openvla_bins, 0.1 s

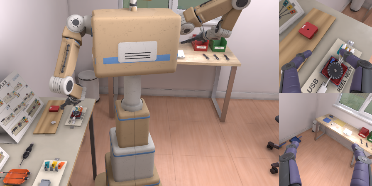R 340 -357 1735, -42 -6 91, 83 -42 36, 126, tips 0 -74 146, 0 74 147. L -454 85 1719, -41 37 83, 81 -28 52, 68, tips 0 42 146, 0 -42 147. Base. Camera 1001, 3 -87 -49

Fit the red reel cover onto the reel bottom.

128 128 128 128 128 128 255 128 128 128 128 128 128 114 125 134 129 101 112 138 128 128 128 128 128 128 128 128 128
